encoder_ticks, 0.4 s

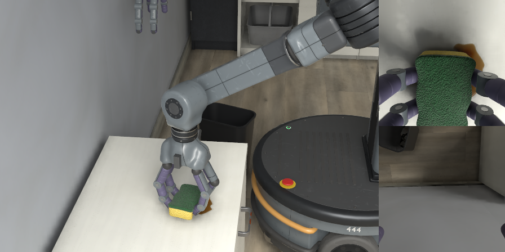R joints 84 35 -74 105 88 -103 -20, 614 -56 683, 0 0 -100, 0 100 0, 151, tips 22 -87 176, 22 87 176, -22 87 176, -22 -87 176. L joints 14 104 -47 123 83 -55 15, 433 511 435, 1 0 -100, -97 22 0, 47, tips 22 35 176, 22 -30 177, -22 -31 176, -22 31 177. Torso joints 268. Camera 229 1717 1341, 14 -86 -50, -99 -14 -2
3002,2442,1203,3244,3052,875,1816,151,22,-87,176,22,87,176,-22,87,176,-22,-87,176,2209,3228,1512,3445,2996,1417,2217,47,22,35,176,22,-30,177,-22,-31,176,-22,31,177,268

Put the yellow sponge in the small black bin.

3002,2441,1203,3243,3052,875,1816,151,22,-87,176,22,87,176,-22,87,176,-22,-87,176,2208,3311,1452,3509,3000,1496,2227,31,22,32,176,22,-24,175,-22,-25,175,-22,25,175,268
